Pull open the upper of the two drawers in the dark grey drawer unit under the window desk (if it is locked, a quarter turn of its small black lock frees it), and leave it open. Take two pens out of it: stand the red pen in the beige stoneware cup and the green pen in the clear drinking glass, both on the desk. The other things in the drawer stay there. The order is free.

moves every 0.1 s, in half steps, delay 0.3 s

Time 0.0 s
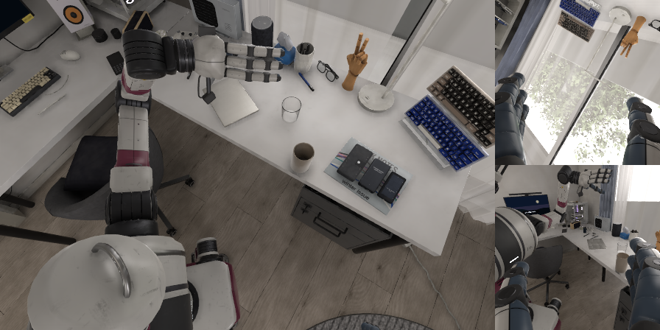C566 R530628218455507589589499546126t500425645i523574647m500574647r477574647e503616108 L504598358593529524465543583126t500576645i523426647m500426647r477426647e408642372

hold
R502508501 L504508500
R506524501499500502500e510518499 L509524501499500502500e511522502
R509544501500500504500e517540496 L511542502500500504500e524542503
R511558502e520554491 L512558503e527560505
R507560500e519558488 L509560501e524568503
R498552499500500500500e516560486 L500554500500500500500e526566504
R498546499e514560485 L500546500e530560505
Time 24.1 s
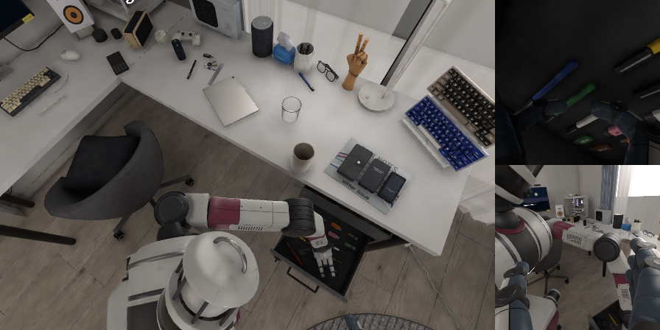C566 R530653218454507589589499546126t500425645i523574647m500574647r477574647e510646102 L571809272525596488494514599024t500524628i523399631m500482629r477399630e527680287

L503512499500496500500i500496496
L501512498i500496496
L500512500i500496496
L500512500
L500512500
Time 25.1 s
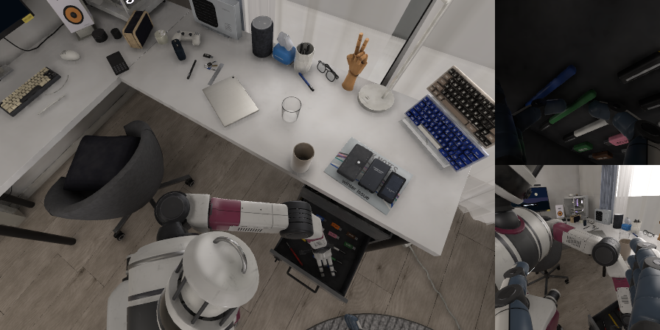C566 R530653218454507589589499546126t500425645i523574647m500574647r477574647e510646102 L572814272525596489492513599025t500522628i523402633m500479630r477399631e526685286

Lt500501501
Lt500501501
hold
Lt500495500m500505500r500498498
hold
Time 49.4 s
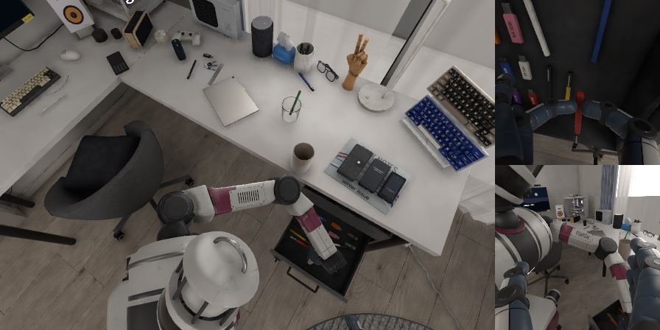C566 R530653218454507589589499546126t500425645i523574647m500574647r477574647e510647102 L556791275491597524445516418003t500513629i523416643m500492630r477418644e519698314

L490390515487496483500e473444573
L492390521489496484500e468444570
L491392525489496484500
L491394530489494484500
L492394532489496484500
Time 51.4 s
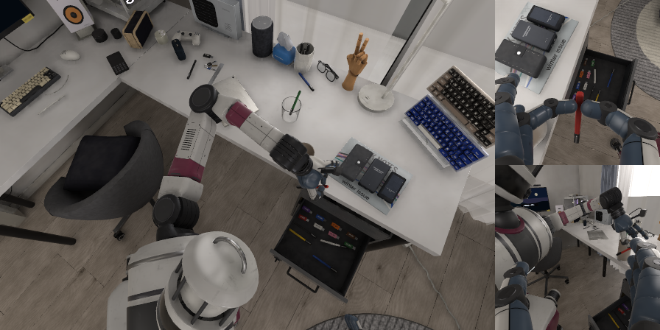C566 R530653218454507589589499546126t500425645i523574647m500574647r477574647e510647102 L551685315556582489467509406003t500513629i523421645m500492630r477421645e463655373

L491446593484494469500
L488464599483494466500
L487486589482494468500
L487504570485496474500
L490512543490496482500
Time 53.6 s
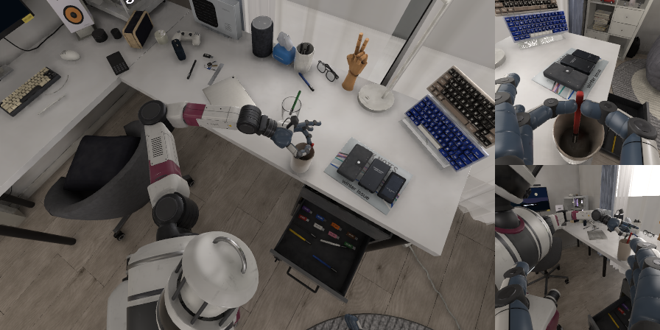C566 R530653218454507589589499546126t500425645i523574647m500574647r477574647e510647102 L546690351588542479476501403003t500513629i523421645m500492630r477421645e415670372

L497516501t500499499m500502499
Lt500501500m500499500r500499500
L500500500t500503500m500498499r500499500
Lt500504500m500496500
Lt500507500i500492496m500491500r500493496
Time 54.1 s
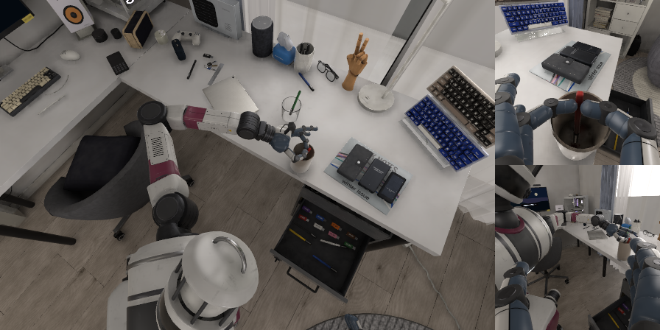C566 R530653218454507589589499546126t500425645i523574647m500574647r477574647e510647102 L545697351588542479476501403003t500513629i523421645m500492631r477422645e414670372

Lt500505500i500486492r500487493
Lt500503500i500486492r500483489
Li500489493r500485489
Li500492494r500491493
Li500494495r500491493
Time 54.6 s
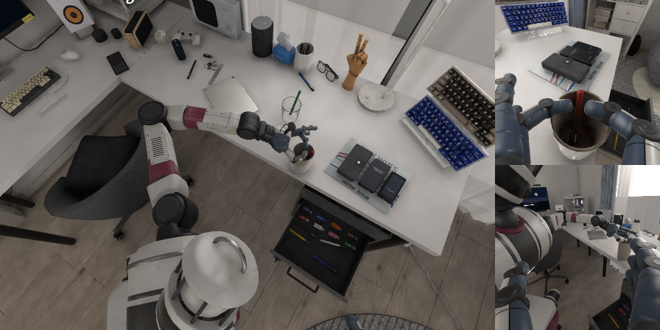C566 R530653218454507589589499546126t500425645i523574647m500574647r477574647e510647102 L545697351588542479476501403015t500518629i523415642m500485630r477415642e414670372

Lr500493494
Li500496497
Li500496497r500497497
Lr500497497
Li500496497r500496497
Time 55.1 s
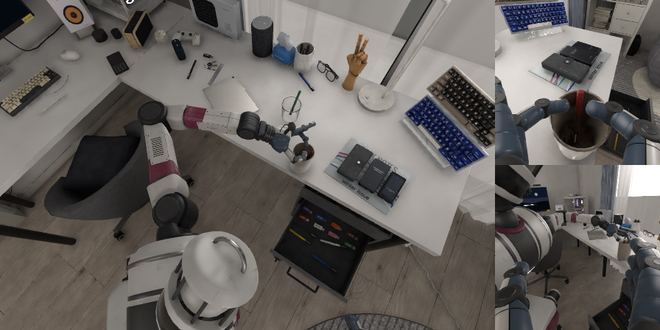C566 R530653218454507589589499546126t500425645i523574647m500574647r477574647e510647102 L545697351588542479476501403019t500519629i523403634m500483631r477400632e414670372

L497492501t500501500m500499500
L492478502r500497497
L483464504m500498500r500499499
L475458506m500499500
L461454509
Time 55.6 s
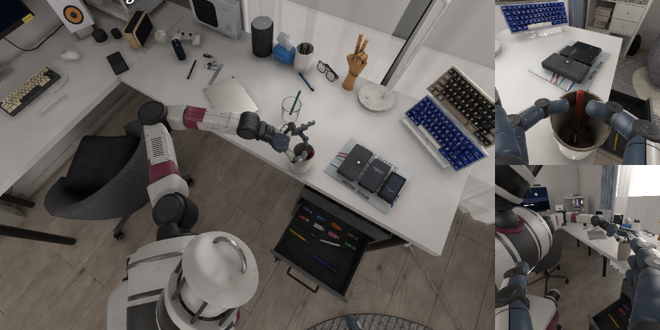C566 R530653218454507589589499546126t500425645i523574647m500574647r477574647e510647102 L545697351588542479476501403019t500519629i523399631m500483631r477398630e414670372

L445452513
L444458514t500503500m500497500
L456472510
L470482507500500500500t500505500m500495500
L474484507
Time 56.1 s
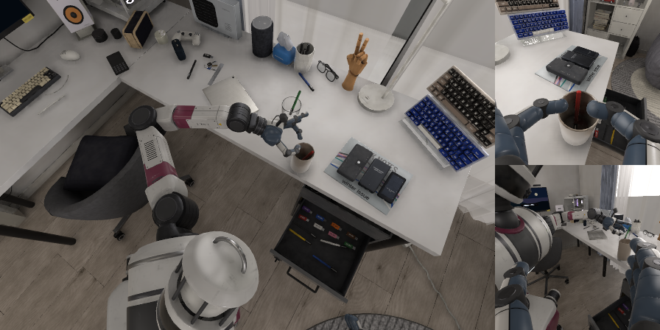C566 R530653218454507589589499546126t500425645i523574647m500574647r477574647e510647102 L536686353588542479477501403021t500520628i523398629m500481631r477397629e406672368

L474484507t500505501m500495500
L472484506e478502486
L474484505t500506501m500495500
L472484506t500504500m500497500
L474484507t500506500m500495500
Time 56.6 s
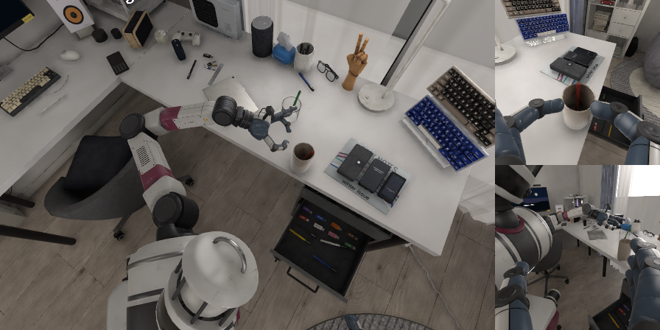C566 R530653218454507589589499546126t500425645i523574647m500574647r477574647e510647102 L527680355588542480477501403031t500525628i523397629m500476631r477397629e398675364

L474484507t500504500m500497500
L475484506t500505501m500495501
L474486507m500497501
L481488504
L490494501
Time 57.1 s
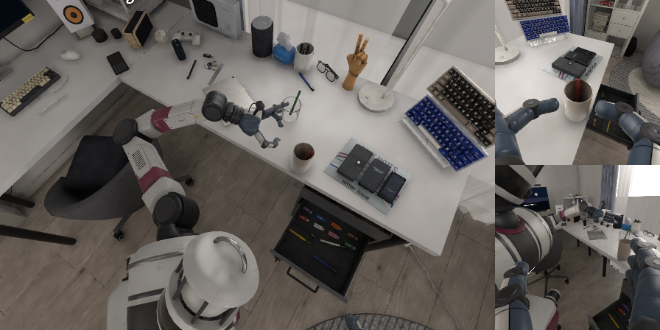C566 R530653218454507589589499546126t500425645i523574647m500574647r477574647e510647102 L520676357588542479477501403043t500531629i523397629m500470631r477397629e393676361

Lt500501501
hold
hold
hold
hold
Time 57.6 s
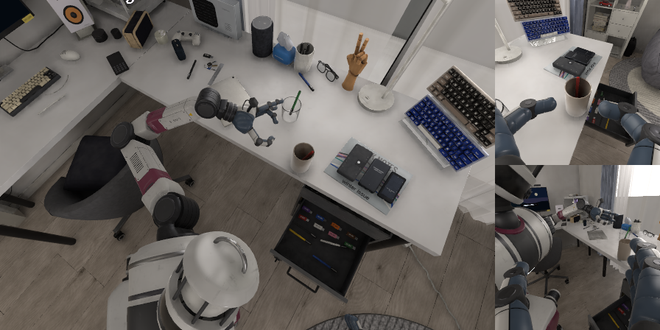C566 R530653218454507589589499546126t500425645i523574647m500574647r477574647e510647102 L516674358588542479477501403049t500534630i523397629m500467632r477397629e391678359

hold
hold
hold
hold
hold
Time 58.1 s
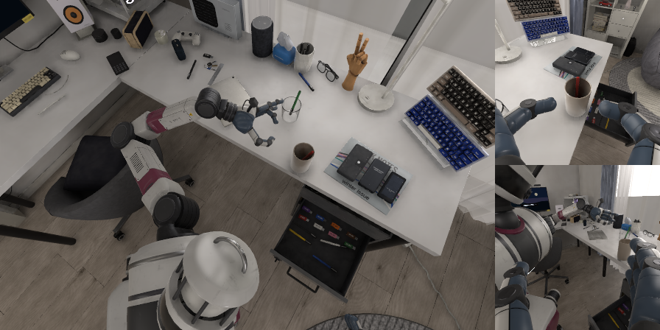C566 R530653218454507589589499546126t500425645i523574647m500574647r477574647e510647102 L516674358588542479477501403049t500535630i523397629m500467632r477397629e391678359

hold
hold
hold
hold
hold
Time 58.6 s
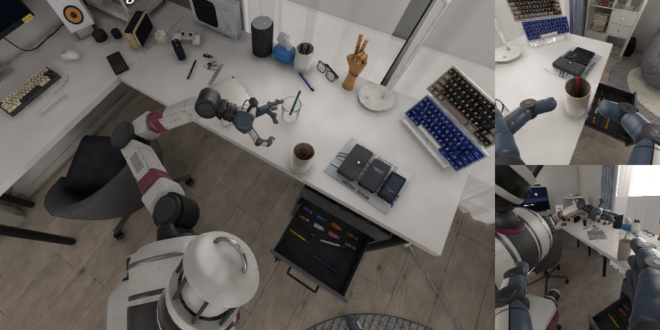C566 R530653218454507589589499546126t500425645i523574647m500574647r477574647e510647102 L516674358588542479477501403049t500535630i523397629m500467632r477397629e391678359

done
